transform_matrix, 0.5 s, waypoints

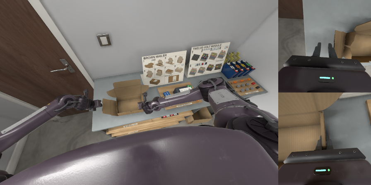R 467 -125 27, 58 -2 -81, -3 -100 0, 9. L 480 234 106, 33 -12 -93, -7 -99 10, 24. Base. Head -12 58. Camera 122 -13 779, 52 -11 -85, -21 -98 0
right matrix: 0.811 -0.033 0.584 0.467 -0.025 -0.999 -0.022 -0.125 0.584 0.004 -0.812 0.027; gripper: 0.009
left matrix: 0.940 -0.066 0.335 0.480 -0.027 -0.993 -0.119 0.234 0.340 0.103 -0.935 0.106; gripper: 0.024
base: 0.000 0.000 0.000
head: -0.211 1.012

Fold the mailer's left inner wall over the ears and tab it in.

right matrix: 0.803 -0.031 0.595 0.467 -0.022 -1.000 -0.021 -0.124 0.595 0.004 -0.803 0.025; gripper: 0.007
left matrix: 0.938 -0.081 0.337 0.478 -0.029 -0.987 -0.157 0.174 0.345 0.137 -0.928 0.122; gripper: 0.045
